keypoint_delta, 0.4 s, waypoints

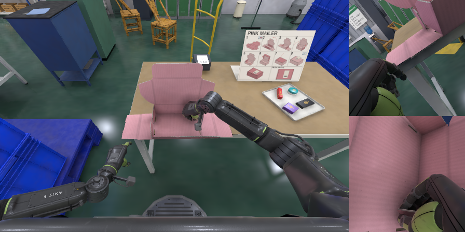R 98 577 433, 29 93 21, -87 17 46, 1, tips 15 38 124, 20 51 122, 4 55 124, -12 56 121, -27 55 109. L -217 630 263, 9 90 42, -1 42 -91, 54, tips 15 1 124, 15 -94 125, 6 -44 74, -10 -40 66, -21 -39 60. Base. Head 0 52. Camera 1394, 0 79 62, 100 0 0

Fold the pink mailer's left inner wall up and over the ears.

R503514499499501497507500493t501510497i501501500m500501501r500500500l499500500 L498481533507498504505502495t500500500i500500500m500500500r500500500l500500500 B500500500 E501500
